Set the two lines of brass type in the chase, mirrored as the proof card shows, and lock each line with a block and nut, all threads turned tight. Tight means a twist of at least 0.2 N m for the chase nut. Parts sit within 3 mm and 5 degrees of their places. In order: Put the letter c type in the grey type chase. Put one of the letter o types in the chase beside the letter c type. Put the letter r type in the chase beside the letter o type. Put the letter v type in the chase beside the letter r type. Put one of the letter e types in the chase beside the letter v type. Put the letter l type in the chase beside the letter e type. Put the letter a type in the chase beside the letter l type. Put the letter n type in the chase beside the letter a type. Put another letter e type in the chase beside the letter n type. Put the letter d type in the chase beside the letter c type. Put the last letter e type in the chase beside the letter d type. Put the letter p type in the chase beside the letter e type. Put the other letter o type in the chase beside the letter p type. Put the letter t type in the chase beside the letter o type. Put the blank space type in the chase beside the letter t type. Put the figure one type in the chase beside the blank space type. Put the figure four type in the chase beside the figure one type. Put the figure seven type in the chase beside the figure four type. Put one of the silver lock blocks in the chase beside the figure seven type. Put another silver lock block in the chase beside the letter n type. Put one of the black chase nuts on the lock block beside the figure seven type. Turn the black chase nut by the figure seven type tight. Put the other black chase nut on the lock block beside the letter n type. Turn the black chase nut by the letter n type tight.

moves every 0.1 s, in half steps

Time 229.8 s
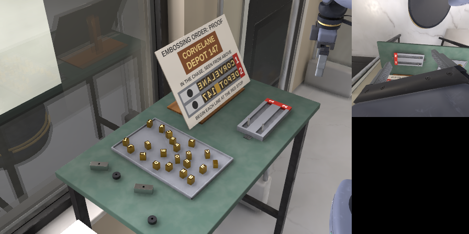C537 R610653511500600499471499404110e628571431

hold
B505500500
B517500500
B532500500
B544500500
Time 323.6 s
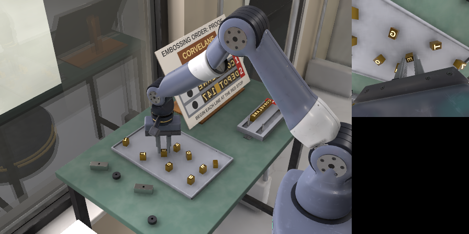C537 R489717486500600500400500495019e540597456

R504468500500498500500
R518450507500490500500
R539442518500476500500
R578460538500450500500
R611482556500428500500
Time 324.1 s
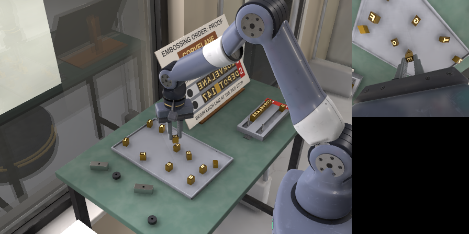C537 R501706492500600500405500468019e550589456

R629496565500418500500
R636498568502410498500
R638500568502410498500
R638500570502410498500
R638498570502410498500
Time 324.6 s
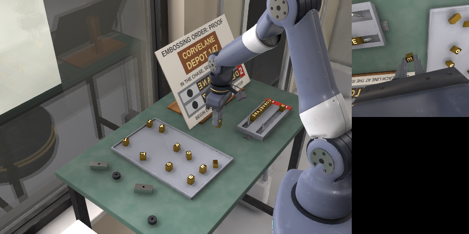C537 R538706511499600500461499408019e568584464

R638498570502408498500
R638500570502408498500
R638500570502410498500
R636498568502410498500
R634498568500412496500
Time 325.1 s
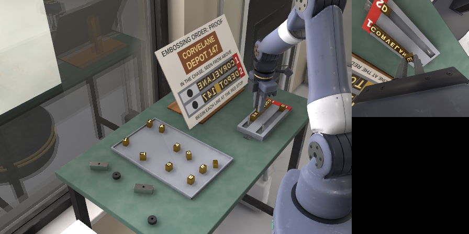C537 R575705530499600500544500410019e586584473

R619500561500422496500
R597504550502436498500
R564516532502456498500
R537528520502474498500
R516530509
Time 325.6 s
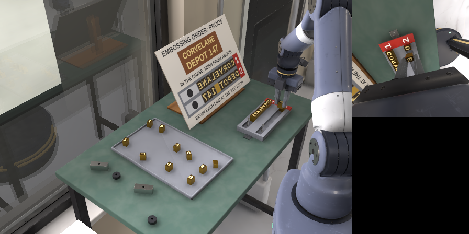C537 R595710540500600500579500438019e596590481

R504522502500498500500
R498510500
hold
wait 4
R498500498
hold
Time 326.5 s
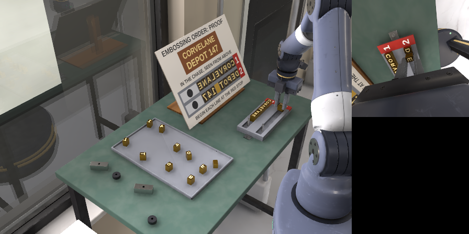C537 R595712540500600500579500438019e596591483

hold
R500498498
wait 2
R500502500
R502506500
R502510500
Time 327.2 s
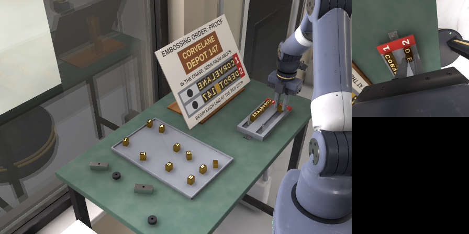C537 R595713540500600500579500438019e596592483

R502510500
R502508502
R502508502
R500508500
R500506500500500500510
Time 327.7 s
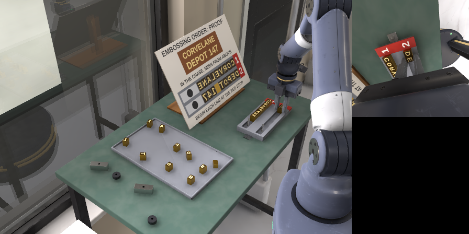C537 R595716541500600500579500438020e596593485

R502502500500500500508
hold
hold
hold
hold
R498486498
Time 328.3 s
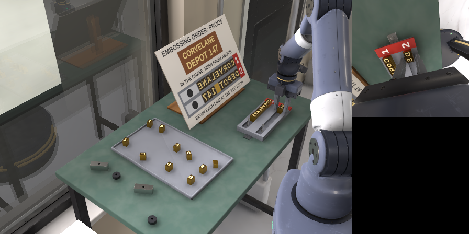C537 R595716541500600500579500438027e596594485

R492472496500502500505
R469466482500514500500
R438468468500528500500
R403480452500544500500
R375492437500556500500
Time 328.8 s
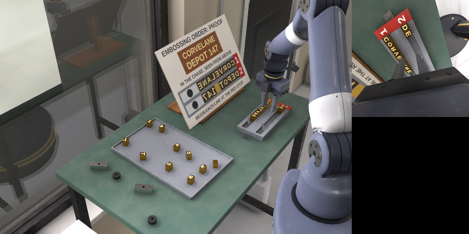C537 R579709533500600500560500420032e590588478

R362498430500562500500
R362500430500562502500
R362500430500564502500
R362500430500564502500
R362498430500562502500
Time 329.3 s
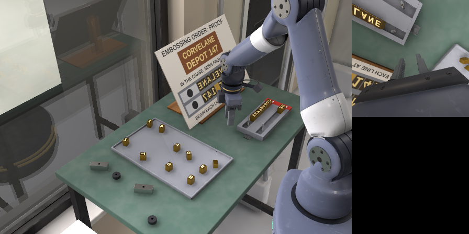C537 R545709516501600500511500401032e571585468

R360498430498564502500
R360500430498564502500
R366500432500560502500
R381500441500554502500
R403500452500546502500
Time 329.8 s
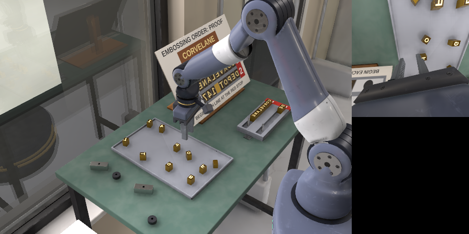C537 R506709496501600500451501413032e553589459

R434504468500530504500
R465508482498516502500
R486508493498508502500
R496508498
hold
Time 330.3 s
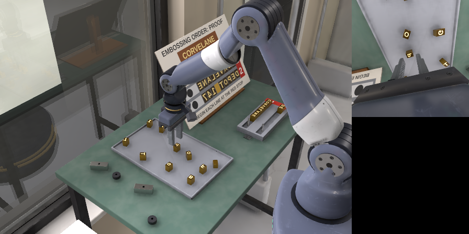C537 R499711492500600500441500419032e548592458

R502502500
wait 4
R502498500
hold
R504498500
hold
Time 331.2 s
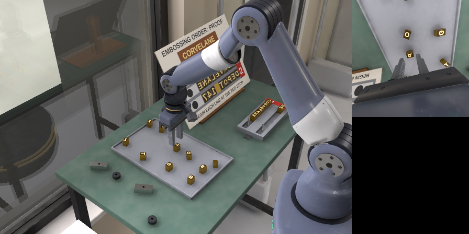C537 R499711492500600500441500419032e548592458

hold
hold
R502506500
R502516498
R502522498
R500524500
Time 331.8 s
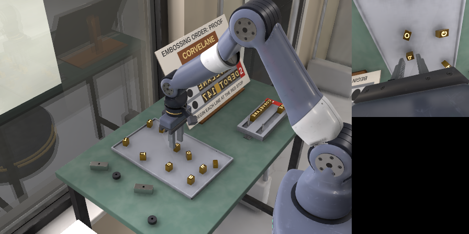C537 R499715492500600500441500419032e546593459

R502518500
R502510500502498500484
hold
R500500498500500500500
hold
R502496500
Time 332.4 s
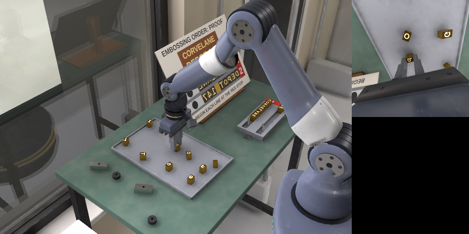C537 R499717492500600500442500419019e545595460

R502484500500500500495
R504466500
R518450507500492500500
R541444518500482500500
R578460536500464500500
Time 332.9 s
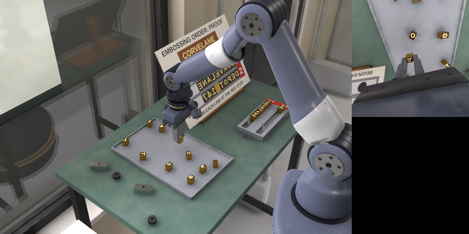C537 R502709493500600500445500416019e551589458

R615484553500448500500
R635496564500440500500
R640498568500434498500
R641500566502434498500
R642500568502434498500
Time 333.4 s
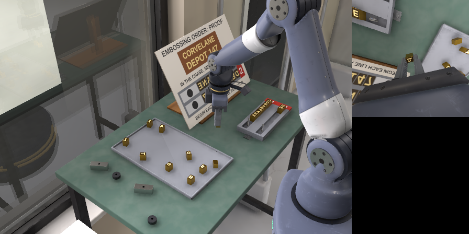C537 R534706509499600499495499400019e570584464

R643498566502434498500
R645500566502432498500
R643500566502434498500
R637500566500436496500
R621500559500442496500
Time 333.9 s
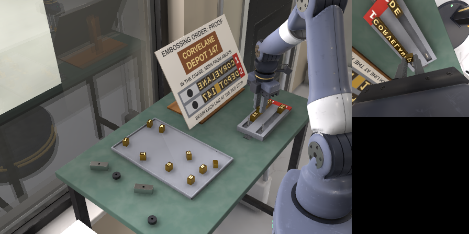C537 R572706528499600500554500416019e588585473

R601502548502452498500
R568514532502468498500
R537528518500482498500
R514530509
R504522502
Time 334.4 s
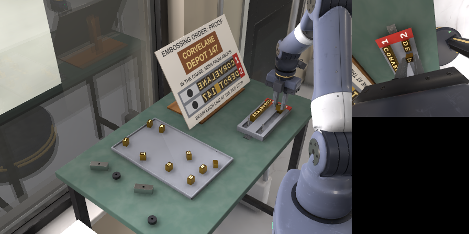C537 R592711537500600499579500438019e595589480

R500512500
hold
hold
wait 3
R498498498
hold
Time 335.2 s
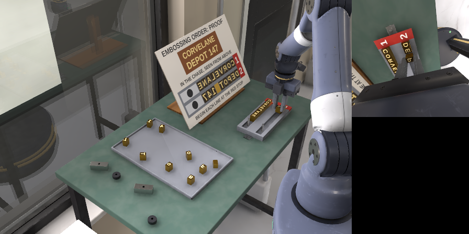C537 R592712538500600500579500438019e595590481

hold
hold
R500502500
R502506500
R502508500
R502510500
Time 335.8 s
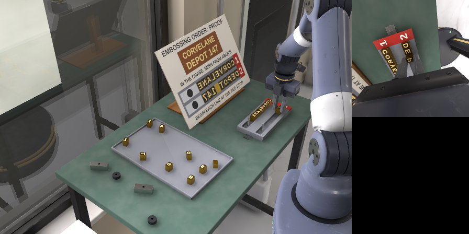C537 R592713538500600500579500438019e595591482

R502510502
R502510502
R500508500
R502506500
R502502502502500500510
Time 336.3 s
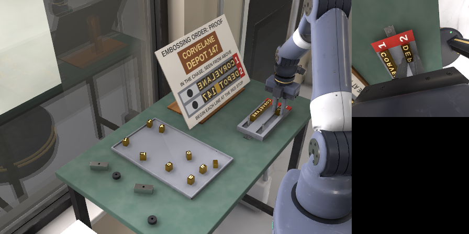C537 R593716538500600500579500438019e595592484

R500500502502500500508
hold
R500500498
hold
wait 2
R498486498
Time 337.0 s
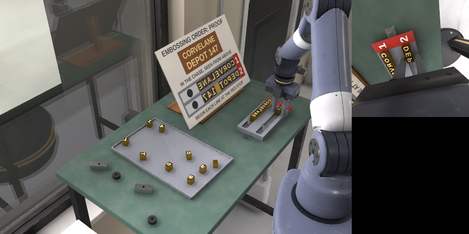C537 R593716539500600500579500438027e595592484

R494472494500500500505
R473464480500506500500
R446466463500512500500
R413478443500518500500
R390494428498522502500
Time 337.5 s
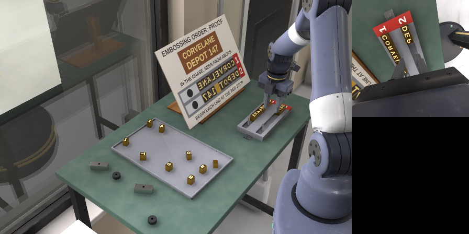C537 R582709531500600501573500432032e589586476

R380500419498526502500
R378500417500526500500
R376500417500526500500
R376500417500526502500
R376500417500526502500
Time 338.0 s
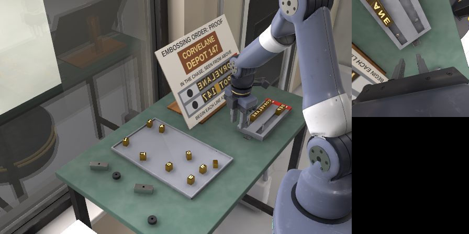C537 R552709511501600500556500417032e573582464

R378500417498526502500
R378500419498526502500
R382500421500526502500
R396500430500522502500
R413500441498518502500
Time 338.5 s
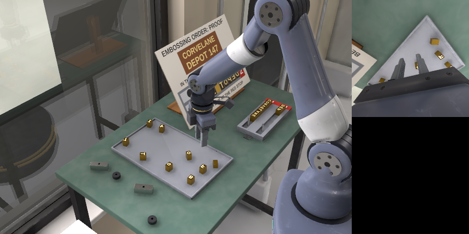C537 R517709487501600501533501406032e558584454

R440502461498514502500
R467508480
R486510493500502502500
R496510498
hold
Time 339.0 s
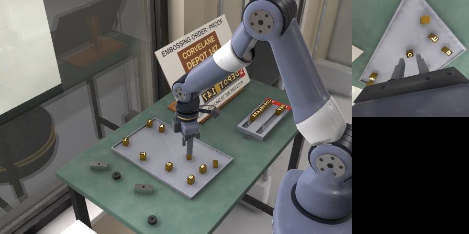C537 R508711481500600500527500404032e553586452

hold
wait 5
R504500500
hold
hold
hold
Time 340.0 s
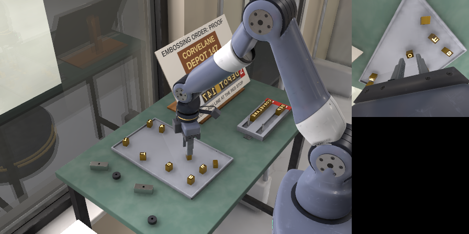C537 R509711481500600500527500404032e553586452

R502506500
R502516500500498500500
R502524500
R502526500
R502518500
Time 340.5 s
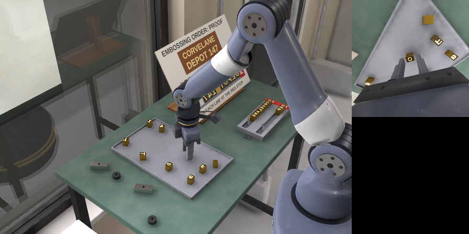C537 R509717481500600500528500404032e550588454

R500508500500500500484
R500504500
hold
hold
R502496500
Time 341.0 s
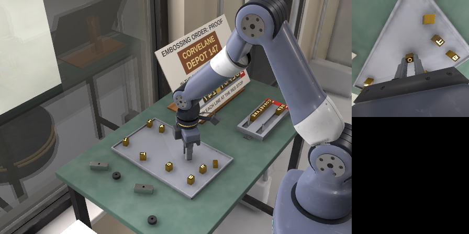C537 R509717481500600500528500404019e549589455

R502482500
R504466500500500500495
R516450509500496500500
R535444522500492500500
R570460544500486500500
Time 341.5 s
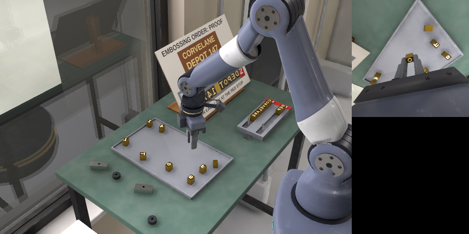C537 R514707485500600500532500405019e556584452

R601484564500480500500
R618496575500476500500
R624498579500474498500
R624500579500472498500
R626500579502472498500
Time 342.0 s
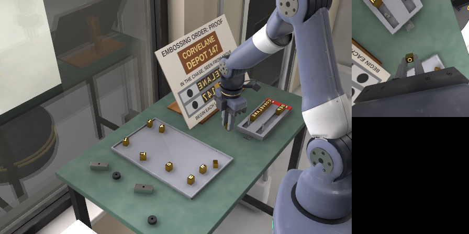C537 R546706506499600499554500416019e572581460

R626500579502472498500
R624498579502472498500
R624500579502474498500
R622500579502474498500
R608500570500476498500
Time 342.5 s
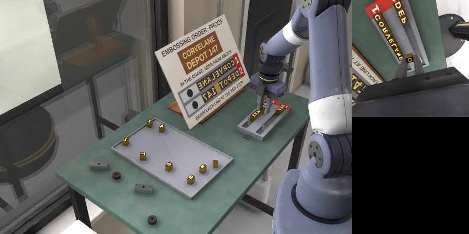C537 R579706527499600500573500432019e587583471

R589504555500480498500
R560516537502486498500
R531528522
R511528511
R504522502500498500500
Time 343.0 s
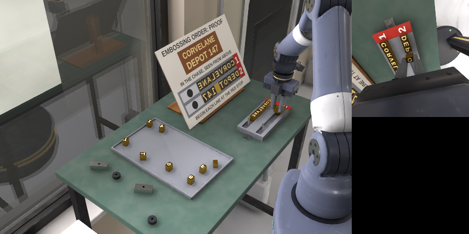C537 R590711535500600500578500438019e594588479

R500512498
hold
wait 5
R498498498
hold
hold
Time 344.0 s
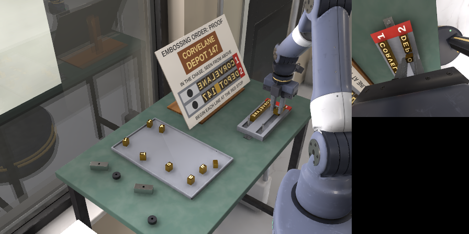C537 R590712534500600500579500438019e594589480

hold
R500502500
R502506500
R502510500
R502510502
R502510502
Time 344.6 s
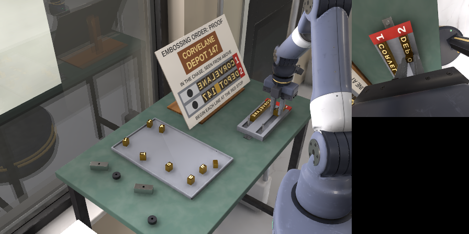C537 R590714535500600500579500438019e594590481

R502510500
R500510500
R502506502
R502504502500500500510
R500502502500500500508
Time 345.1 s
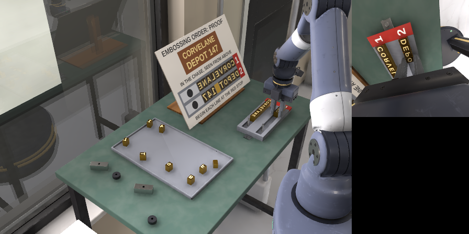C537 R591717535500600499579500438021e594591483

R500500500
hold
hold
hold
R500486498
R496472496502504500505
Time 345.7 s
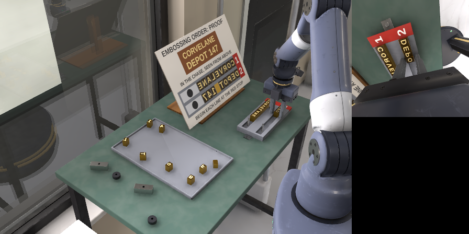C537 R591716535500600500579500438027e594591482

R475464487500516500500
R445464475500530500500
R404478459500556500500
R371492443500578500500
R355498436500586502500
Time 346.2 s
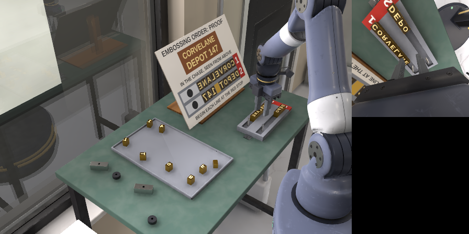C537 R575709528500600500554500416032e584585474

R351500434500590502500
R350500431498592502500
R350500431498592502500
R348500431500592502500
R349500433500590502500
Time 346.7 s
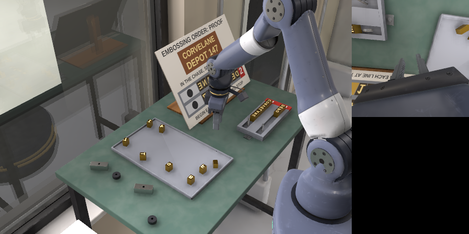C537 R535709510501600500472500404032e564586465

R351500434498590502500
R349498433498592504500
R351498434500590504500
R355500434500588502500
R371500443498578502500
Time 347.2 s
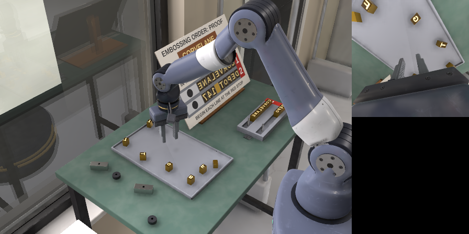C537 R490709490501600501406501466032e544594456

R394500454498564502500
R430504470500544502500
R463508482500524502500
R486508493500510502500
R496508498
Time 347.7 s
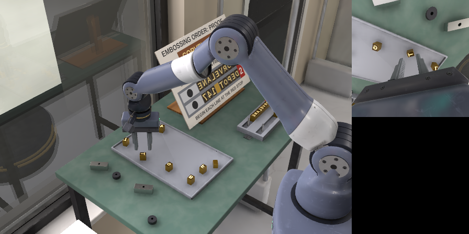C537 R473710482501600500400501502032e534601453

hold
hold
hold
hold
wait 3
R504498502
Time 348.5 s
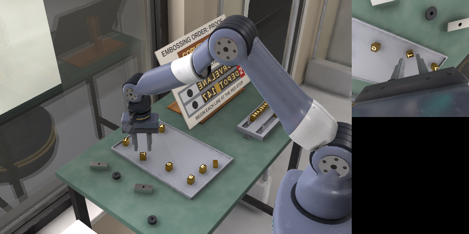C537 R473711482500600500400500502032e534601453

hold
hold
hold
R502508500
R502516500
